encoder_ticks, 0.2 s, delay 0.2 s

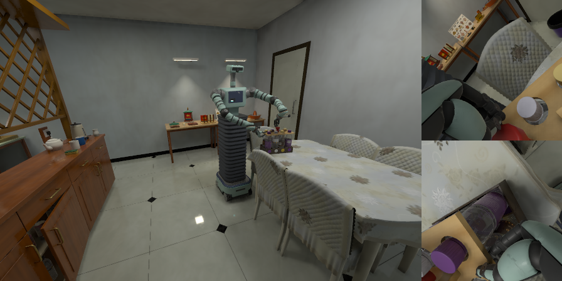R joints 52 10 -75 53 124 -38 116, 444 150 209, 0 100 0, 0 0 -100, 2, tips 13 31 105, 17 45 106, 3 46 105. L joints 61 41 -67 58 147 -141 -103, 447 288 268, 0 -2 -100, 99 -12 0, 0, tips 15 -41 98, 21 -46 106, 5 -38 102. Torso joints 449. Base. Camera 1753 -873 675, -90 29 -31, 32 95 -4
2642,2159,1196,2651,3458,1613,3373,2,13,31,105,17,45,106,3,46,105,2738,2515,1281,2711,3715,440,871,0,15,-41,98,21,-46,106,5,-38,102,449,0,0,2048

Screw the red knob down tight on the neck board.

2642,2160,1198,2651,3460,1611,3371,0,17,58,92,16,24,96,4,39,102,2738,2511,1276,2743,3687,407,829,0,16,-60,87,16,-30,98,4,-29,96,449,0,0,2048
